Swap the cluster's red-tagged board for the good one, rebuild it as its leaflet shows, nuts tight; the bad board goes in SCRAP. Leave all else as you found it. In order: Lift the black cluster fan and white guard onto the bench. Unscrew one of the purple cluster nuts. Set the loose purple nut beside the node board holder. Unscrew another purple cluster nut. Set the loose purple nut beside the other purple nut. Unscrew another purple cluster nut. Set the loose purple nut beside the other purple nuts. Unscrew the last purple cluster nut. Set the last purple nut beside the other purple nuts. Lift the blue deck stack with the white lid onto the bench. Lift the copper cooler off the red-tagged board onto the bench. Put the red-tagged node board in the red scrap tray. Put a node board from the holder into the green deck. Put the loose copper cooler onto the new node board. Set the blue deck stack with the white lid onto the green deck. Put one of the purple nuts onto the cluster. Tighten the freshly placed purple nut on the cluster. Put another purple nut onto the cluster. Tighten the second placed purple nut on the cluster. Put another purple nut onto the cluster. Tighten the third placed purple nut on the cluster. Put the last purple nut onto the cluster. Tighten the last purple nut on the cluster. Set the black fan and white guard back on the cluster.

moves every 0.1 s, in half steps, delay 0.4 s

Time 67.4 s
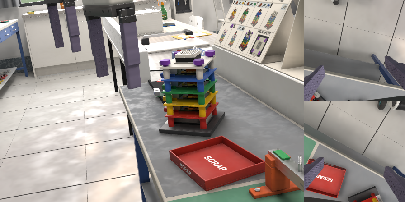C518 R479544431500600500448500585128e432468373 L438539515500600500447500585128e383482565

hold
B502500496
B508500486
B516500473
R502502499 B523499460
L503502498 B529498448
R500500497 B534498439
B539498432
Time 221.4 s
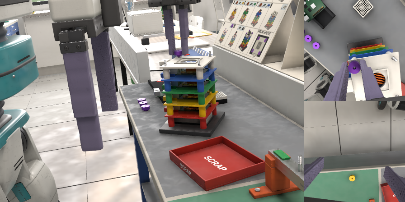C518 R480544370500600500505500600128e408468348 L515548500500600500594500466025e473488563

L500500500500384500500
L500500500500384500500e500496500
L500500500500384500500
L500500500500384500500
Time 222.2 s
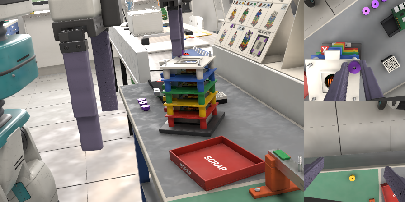C518 R479544370500600500505500600128e408468348 L514548500500600500516500599025e473488563

L500500500500386500500e500498500
L502500499500384500500
L502500499499384498500
L500500500499384498500e498492504
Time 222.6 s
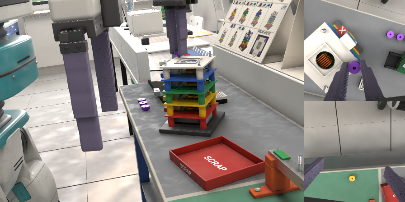C518 R479544370500600500505500600128e408468348 L515548500500600500435500576025e473487563

L500500500500410500500
L500500500500456500500
hold
hold
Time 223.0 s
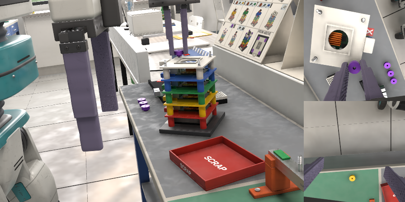C518 R479544370500600500505500600128e408468348 L515548500500600500400500499025e473487563

L500498500
L500496500
L500494500
L500492500
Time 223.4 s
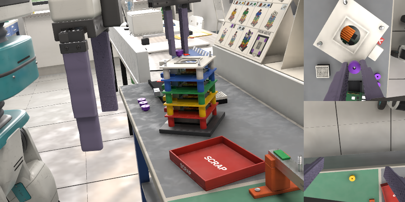C518 R479544370500600500505500600128e408468348 L515548500500600500405500469025e473486563

L500492500
hold
hold
hold
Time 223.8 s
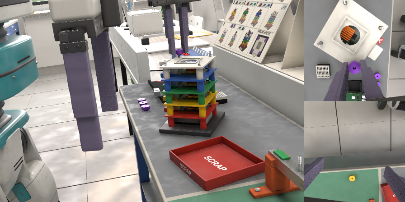C518 R479544370500600500505500600128e408468348 L515547500500600500405500469025e473486563

L496478505500506500500
L491460514500518500500
L478464537500552500500
L462482556501584502500
L456502565501598502500
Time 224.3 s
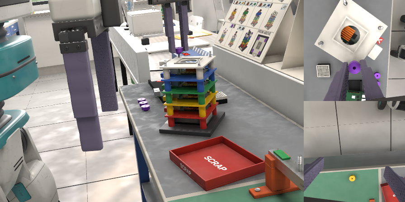C518 R479544370500600500505500600128e408468348 L515546500500600500405500469025e473485563

L459518563501602502500e467512567
L462538556501602502500e469518558
L464552552501602502500e468528554
L467558552501602502500e467532550
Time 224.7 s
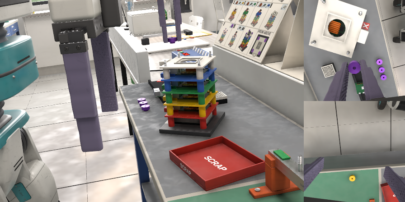C518 R479544369500600500505500600128e408468348 L510539508501600500400501506025e470483571

L467558552501602502500e465528546
L467558550501602502500e463522548
L467558550501602502500
L465558551500602500500
